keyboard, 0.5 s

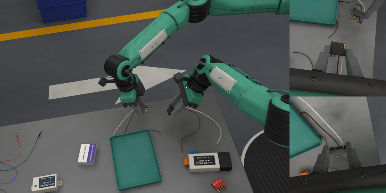R -84 960 775, 26 97 -3, 12 0 99, 32. L 37 941 751, -58 81 -9, -14 0 99, 32. Camera 1843, -5 76 65, 100 7 0

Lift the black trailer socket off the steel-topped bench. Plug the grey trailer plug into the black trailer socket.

R> a9 r32 s16 e2 x10 L> a57 r21 s15 e15 x10
